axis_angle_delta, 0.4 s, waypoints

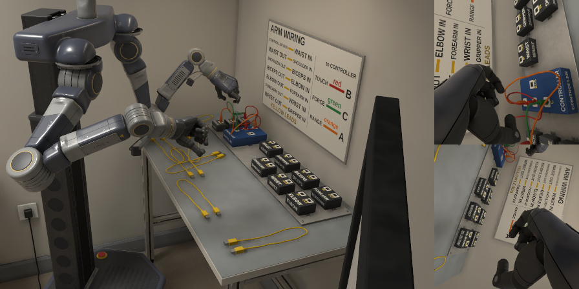R 461 -236 1053, 85 0 -53, 0 100 0, 23, tips 16 20 106, 16 74 107, 7 43 74, -10 40 66, -22 39 60. L 465 365 982, 25 43 -87, -87 49 -1, 23, tips 16 -20 106, 17 -74 107, 6 -43 75, -10 -40 66, -22 -40 59. Base. Camera 626 -1412 1637, -11 90 -43, 99 13 3

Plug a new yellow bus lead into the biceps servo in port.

right position: 0.0 -0.1 0.0; rotation: 0.95 0.02 0.32 0.1; gripper: 2.4; thumb: 0.0 0.0 0.0; index: 0.0 0.0 0.0; middle: 0.0 0.0 -0.1; ring: 0.0 0.0 0.0; little: 0.0 0.0 0.0
left position: 0.0 -0.2 0.0; rotation: 0.92 0.27 0.27 0.1; gripper: 2.4; index: 0.0 0.0 0.0; middle: 0.0 0.0 0.0; ring: 0.0 0.0 0.0; little: 0.0 0.0 0.0
base: 5.8 -0.5 -9.2
